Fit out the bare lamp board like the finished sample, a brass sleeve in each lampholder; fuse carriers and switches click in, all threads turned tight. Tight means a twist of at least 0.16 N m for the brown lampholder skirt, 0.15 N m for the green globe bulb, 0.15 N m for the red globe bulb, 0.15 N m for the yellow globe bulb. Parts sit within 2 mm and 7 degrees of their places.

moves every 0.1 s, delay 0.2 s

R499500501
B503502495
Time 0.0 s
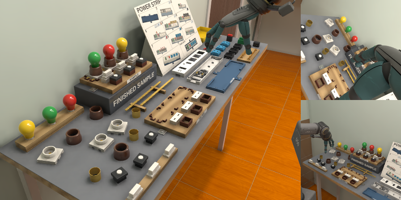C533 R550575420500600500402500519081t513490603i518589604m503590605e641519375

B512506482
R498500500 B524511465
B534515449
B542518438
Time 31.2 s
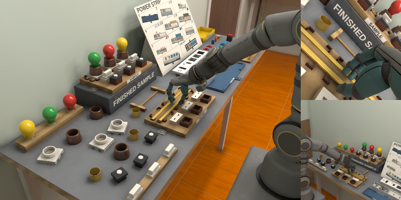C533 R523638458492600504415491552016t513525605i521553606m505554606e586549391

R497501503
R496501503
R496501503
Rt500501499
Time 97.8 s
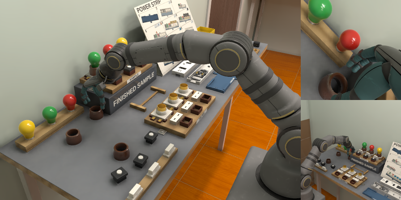C533 R454634447500600500415500553054t513506605i520572605m505573605e547570404

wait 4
R501500501
hold
hold
hold
R501504500
R501508500
R501513500
R501516500
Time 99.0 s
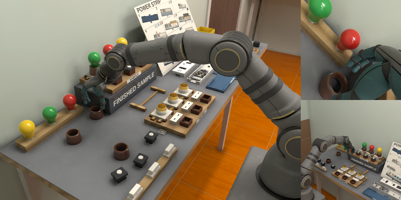C533 R454634448500600500415500552054t513506605i520572605m505573605e547570404

R500517500
R500516500t500503500i500497500m500497500
R500512500t500505500i500495500m500495500
R501509501i500495500m500495500
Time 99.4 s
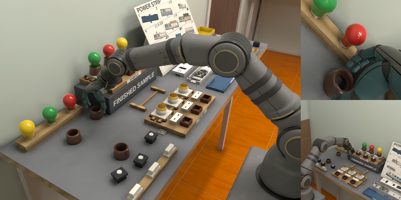C533 R454639447500600500415500552054t513506605i520572605m505573605e547571405

Rt500504500i500495500m500495500
Rt500504500i500495500m500495500
Rt500499500i500498500m501500500
R500500500t500506500i499498500m500498500
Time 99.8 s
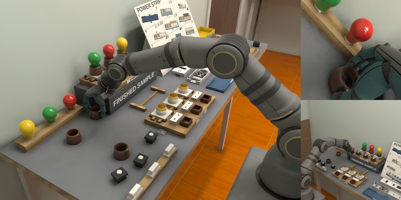C533 R454643447500600500415500552045t513510605i520567605m505568605e546572405

Rt500513499i499495500m500495499
Rt501518497i499493499m499493498
Rm500493498
Rt501517497i499490499m500491498
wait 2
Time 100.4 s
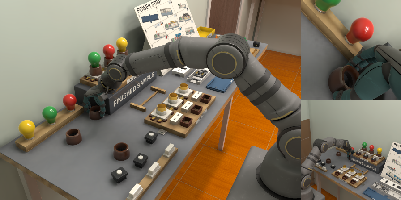C533 R454643447500600500415500552041t513512605i520566605m505566605e546572405

R500494500
R500485500
R500469501
R501455501
R501441501
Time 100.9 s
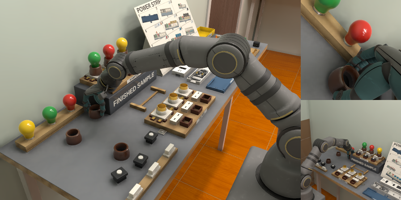C533 R454640447500600500415500552041t513512605i520566606m505566605e546572405

R503435501500499500500
R511437504500494500500
R522446508500487499500
R538460515500476499500
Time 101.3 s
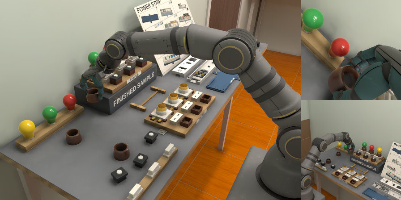C533 R454623448499600500415500552041t513512605i520565606m505566605e549569404

R551472520500467499500
R562486524500460500500
R567495525499457500500
R569504526499455501500
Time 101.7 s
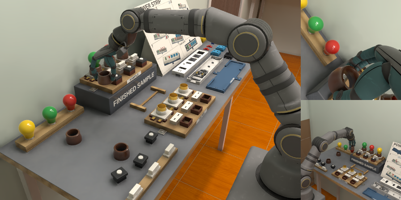C533 R466610452501600500404501529041t513512605i520565606m505566605e558563407

R569509526499455501500
R569514526499455501500
R568517526499455500500
R568521526499456500500
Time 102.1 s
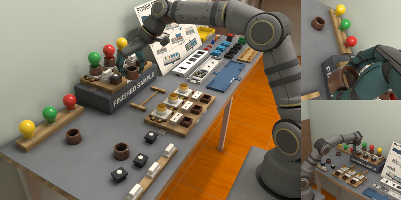C533 R488611460500600501402500481041t513512605i520565606m505566605e570561415

R567523525499456500500
R567525525499457499500
R565526524499458499500
R558525522499463499500
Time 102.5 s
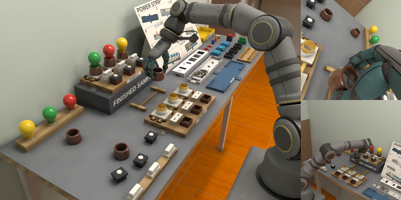C533 R509617468499600500422500437041t513512605i520565606m505566605e576566425

R549522518499469499500
R534518513500478499500
R522514508500486499500
R511510504500492499500
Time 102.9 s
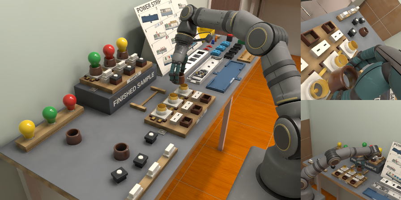C533 R527624475499600500453500412041t513512605i520565606m505566605e578574433

hold
hold
hold
hold
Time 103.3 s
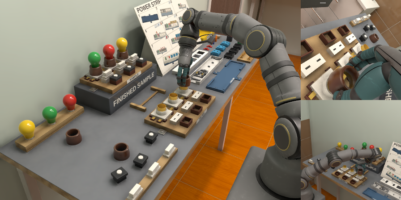C533 R531628476500600500461500408041t513512605i520565606m505566605e578576435

hold
hold
Rt502517497
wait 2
R499502499499500499500
R499505499498500498500
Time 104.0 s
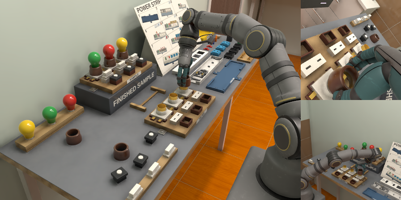C533 R531628476500600500462500408041t513512605i520565606m505566605e578577435

R499509500
R500510500
R500510500
R500508500
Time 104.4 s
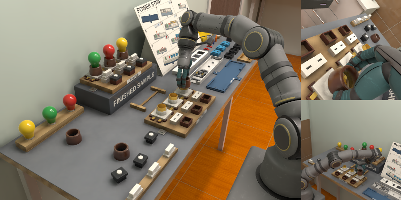C533 R531629476502600498462499408041t513512605i520565606m505565605e578578436

R500507500
R500506500501500501500
R500506500502500502500
R501505500
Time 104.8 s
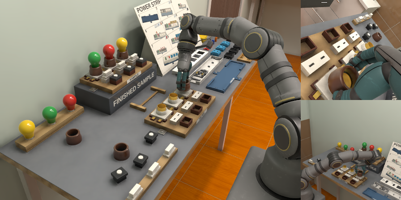C533 R531632476502600498462499408041t513512605i520565606m505565605e578578436

hold
hold
hold
R500501499500519500500
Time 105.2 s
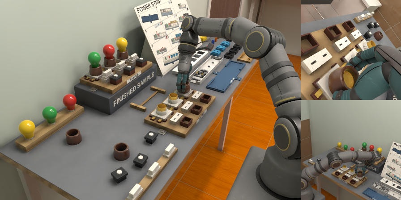C533 R531634476500600500462500408041t513512605i520565606m505565605e579577436

R500502499500538500500
R500501499501554500500
R500501500500560500500
R500501500500562500500
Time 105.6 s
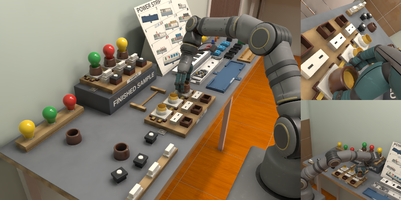C533 R531634476500600500442500419041t513512605i520565606m505565605e581574434

R500501500500562500500
R500502500500562500500
R500502500500562500500
R500502500500562500500
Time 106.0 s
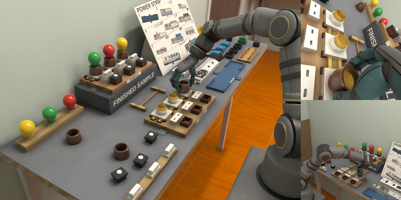C533 R531634476500600500404500472041t512511604i520565606m505565605e588562423

R500501500500560500500
R501501500500554500500
R501501500501548500500
R501502500501543500500
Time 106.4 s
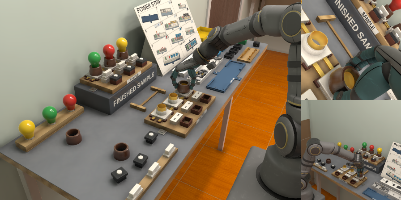C533 R531634476500600500405501530041t512512604i520565606m505565605e587554408

R500502500500539500500
R500502499500537500500
R500502499500536500500
R499502499500536500500
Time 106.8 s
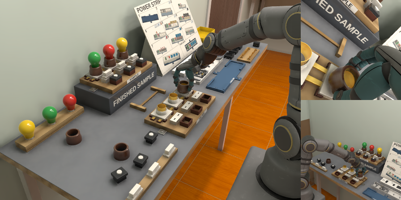C533 R531634476500600500431500573041t513512604i520565606m505566605e585551399

R500502500500537500500
R500501500500540500500
R500501500501545499500
R500501501501551499500
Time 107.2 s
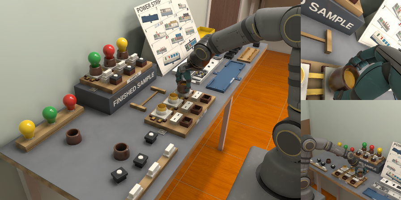C533 R531634476499600499469501595041t512513604i520566606m505566605e582551396

R500501501501556499500
R500501501501560499500
R500501500501561499500
R500502500500562499500
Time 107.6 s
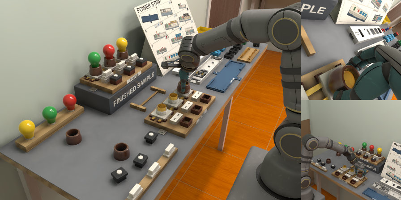C533 R531634476499600499524501597041t513512604i520566606m505566605e576552398

R500502500500562499500
R500502500500562500500e465531531
R500502500500561500500
R500502500500555500500
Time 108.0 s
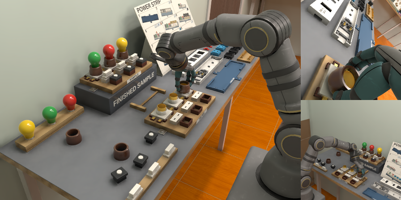C533 R531634476500600500579500561041t513512604i520565606m505565605e565558405

R499502499499546499500t502513498i500493498m499494499
R499502500499533499500t501505500i500498500m500498500
R500501500499522500500t500499500i500501500m500501500
R500501500t500499500i499501500m500501500
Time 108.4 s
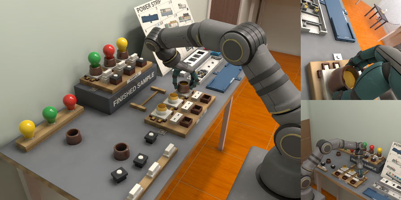C533 R531634476500600501600500507041t513512604i521565605m505565605e556568414

Rt500498500i499502500m500502500
R500501500500502500500t500498500i500503500m500502500
Rt500495500i500507500m500506500
hold
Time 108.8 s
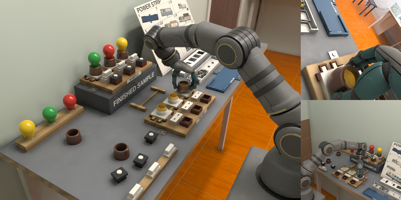C533 R531635476500600500600500493046t512509604i520567606m505567605e554572417

Rt500497500i500503500
R500499500500496500500
R500499500500488500500
R500498500500473500500
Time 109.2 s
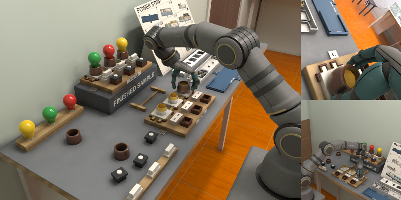C533 R531635476500600500600500492055t512505604i520573606m505572605e554572417

R500499501500455500500
R500498501500440500500
R500499500500431500500
R500499499500427500500
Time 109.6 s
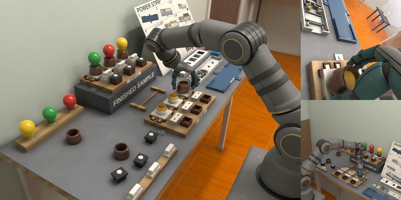C533 R531635477500600500599500516055t512505604i520573606m505573605e556568413

R499499499500426500500
R499499499500426500500
R499499499500426500500
R500499499500432500500
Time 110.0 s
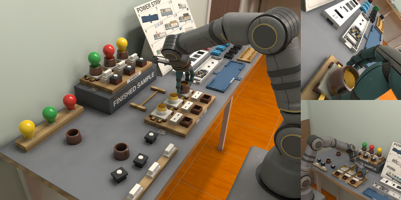C533 R531635477500600499551501586055t512505604i520573606m505573605e568556403

R500499499501442501500
R501498501501452501500
R501498502501458501500
R501498503501461501500e515500507
